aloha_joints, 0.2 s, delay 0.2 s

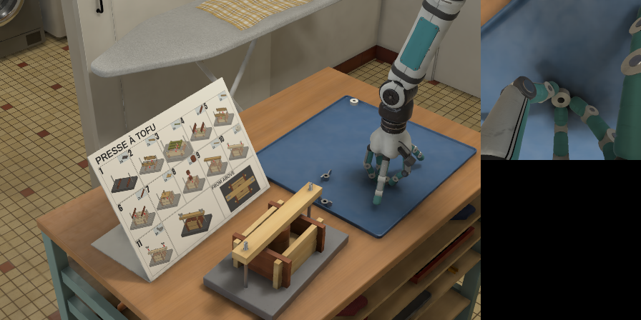R joints 3 51 113 0 16 1, 513 -22 20, 0 0 -100, 100 -7 0, 21, tips 0 -18 147, 110 -36 132, 11 16 147, -11 15 147, -113 -37 129. Torso joints 888. Base. Camera 15 1333 1086, 46 -67 -59, -82 -57 -1
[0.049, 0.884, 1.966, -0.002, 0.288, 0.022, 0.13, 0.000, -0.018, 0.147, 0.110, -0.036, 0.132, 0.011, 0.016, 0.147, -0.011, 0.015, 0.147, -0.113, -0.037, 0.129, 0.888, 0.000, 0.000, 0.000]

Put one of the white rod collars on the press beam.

[0.049, 0.837, 1.988, -0.003, 0.311, 0.023, 0.02, 0.000, 0.002, 0.134, 0.102, -0.033, 0.138, 0.000, 0.000, 0.136, -0.001, 0.001, 0.136, -0.104, -0.034, 0.136, 0.888, 0.000, 0.000, 0.000]
